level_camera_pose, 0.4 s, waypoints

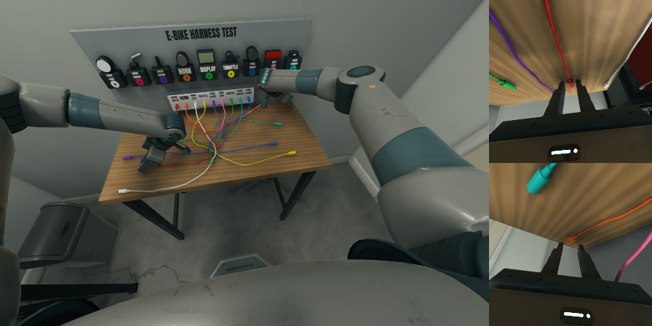R 237 516 765, 57 71 42, -59 0 81, 37. L -408 536 382, -70 71 -7, 10 0 -100, 28. Base. Camera 556, 0 81 59, 100 0 0
R559629441557571542441500581037 L398634345430571493510500400028 B500500500

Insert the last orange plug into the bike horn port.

R560635442560571537448500585037 L398635345430571493510500400028
